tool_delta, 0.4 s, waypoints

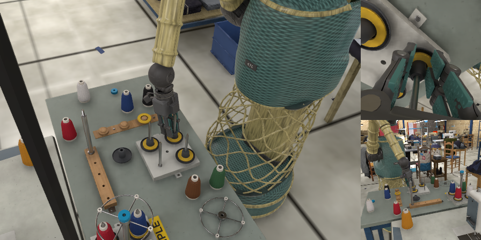R 13 919 858, 16 98 -14, 64 0 76, 26. Base. Camera 980, 4 71 70, 100 -6 0

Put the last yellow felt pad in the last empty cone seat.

R500501501500501500518 B500500500
